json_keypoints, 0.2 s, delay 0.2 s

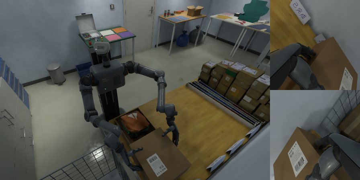R 812 -111 201, 37 89 -27, 64 -46 -61, 96, tips 17 -13 122, 29 106 123, 6 106 125, -18 107 121. L 806 127 198, 41 -87 -28, -62 -49 61, 96, tips 16 13 122, 29 -106 123, 6 -107 124, -18 -107 121. Base. Camera 1092 -308 1103, -64 37 -68, 50 87 0
{"right": {"points": [767.5, -217.5, 234.3, 774.5, -84.5, 236.9, 849.2, -137.6, 165.8], "thumb": [17.0, -12.8, 121.7], "index": [29.1, 106.3, 123.3], "middle": [5.6, 106.4, 124.6], "ring": [-18.0, 106.9, 120.9]}, "left": {"points": [756.8, 231.3, 231.9, 770.5, 98.8, 234.0, 842.3, 155.8, 162.9], "thumb": [16.4, 12.5, 121.8], "index": [29.1, -106.0, 123.1], "middle": [5.6, -107.2, 124.5], "ring": [-18.0, -106.9, 121.2]}, "base": [0.0, 0.0, 0.000]}

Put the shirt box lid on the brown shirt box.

{"right": {"points": [758.6, -215.2, 274.7, 765.0, -82.1, 278.1, 840.1, -134.5, 206.8], "thumb": [17.1, -12.7, 121.8], "index": [29.0, 106.5, 123.6], "middle": [5.6, 102.1, 125.2], "ring": [-17.4, 105.9, 121.0]}, "left": {"points": [748.2, 231.9, 273.1, 761.3, 99.3, 275.8, 833.5, 155.7, 204.6], "thumb": [16.5, 12.4, 121.8], "index": [29.2, -106.0, 123.1], "middle": [5.6, -102.4, 125.5], "ring": [-17.9, -107.5, 121.4]}}
